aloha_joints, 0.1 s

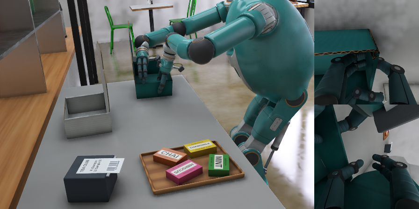R joints 90 26 -61 67 111 -46 -53, 558 183 107, -3 85 -52, -3 52 85, 20, tips 0 -16 144, 12 21 147, -12 21 147. L joints 81 59 -63 120 59 -83 -9, 490 137 37, 32 -4 -95, -3 100 -6, 6, tips 0 16 145, 12 -8 143, -12 -5 142. Torso joints 417. Base. Camera 443 1693 550, 4 -93 -35, -100 -1 -8
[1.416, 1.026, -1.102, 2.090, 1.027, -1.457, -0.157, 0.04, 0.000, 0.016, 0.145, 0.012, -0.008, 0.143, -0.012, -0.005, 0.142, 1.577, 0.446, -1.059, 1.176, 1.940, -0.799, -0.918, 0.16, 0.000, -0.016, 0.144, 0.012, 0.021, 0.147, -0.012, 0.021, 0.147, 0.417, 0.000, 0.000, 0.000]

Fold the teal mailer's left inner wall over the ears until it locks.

[1.416, 1.024, -1.102, 2.088, 1.027, -1.455, -0.156, 0.00, 0.000, 0.000, 0.139, 0.012, 0.004, 0.136, -0.012, 0.011, 0.132, 1.566, 0.446, -1.056, 1.171, 1.942, -0.802, -0.932, 0.25, 0.000, -0.028, 0.147, 0.012, 0.021, 0.147, -0.012, 0.020, 0.146, 0.416, 0.000, 0.000, 0.000]
